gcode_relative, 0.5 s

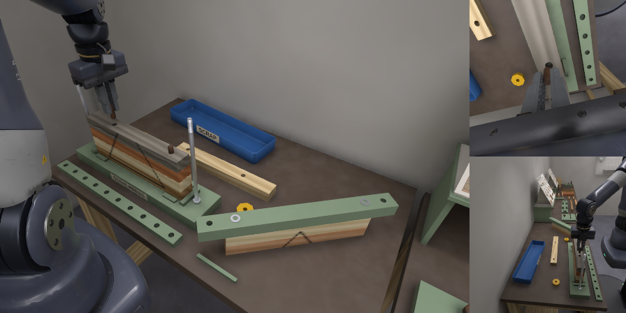R 368 243 1005, 1 0 -100, -100 -2 -1, 10. Base. Camera 26 -363 1363, 64 45 -62, 58 -81 2

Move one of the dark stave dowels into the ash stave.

G91 G1 X47.4 Y-92.2 Z-7.9 A0.0 B0.0 C0.0 S0.1
